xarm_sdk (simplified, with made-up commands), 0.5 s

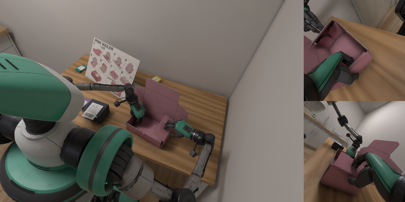R 398 -315 98, 16 60 -79, 22 75 62, 37, tips 15 21 125, 24 72 125, 7 73 125, -10 40 66, -22 39 59. L 439 -86 21, 8 21 -97, 33 92 22, 5, tips 14 -33 124, 24 -54 124, 6 -52 123, -10 -43 56, -22 -42 51. Base. Camera -160 -376 937, 64 20 -74, 37 -93 6
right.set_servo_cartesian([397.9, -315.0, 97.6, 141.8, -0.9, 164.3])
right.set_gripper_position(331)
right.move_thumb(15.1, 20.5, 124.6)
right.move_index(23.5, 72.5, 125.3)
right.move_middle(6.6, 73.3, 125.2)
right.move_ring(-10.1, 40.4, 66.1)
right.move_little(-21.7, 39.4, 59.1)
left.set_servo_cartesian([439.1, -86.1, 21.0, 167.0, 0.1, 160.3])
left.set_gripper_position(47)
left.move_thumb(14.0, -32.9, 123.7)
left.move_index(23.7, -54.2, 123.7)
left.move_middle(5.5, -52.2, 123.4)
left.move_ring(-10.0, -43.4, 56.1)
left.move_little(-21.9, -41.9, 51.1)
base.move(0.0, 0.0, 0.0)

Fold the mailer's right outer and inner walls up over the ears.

right.set_servo_cartesian([408.0, -299.6, 75.0, 146.4, -0.7, 163.9])
right.set_gripper_position(335)
right.move_thumb(14.9, 20.3, 124.7)
right.move_index(23.8, 72.9, 125.7)
right.move_middle(6.2, 73.6, 125.2)
right.move_ring(-10.2, 40.4, 66.2)
right.move_little(-21.5, 39.4, 59.4)
left.set_servo_cartesian([438.4, -87.1, 16.1, 167.1, -0.1, 160.1])
left.set_gripper_position(0)
left.move_thumb(13.0, -52.9, 116.8)
left.move_index(21.7, -48.2, 122.1)
left.move_middle(5.5, -51.1, 123.0)
left.move_ring(-10.1, -42.9, 56.3)
left.move_little(-21.7, -41.8, 51.7)
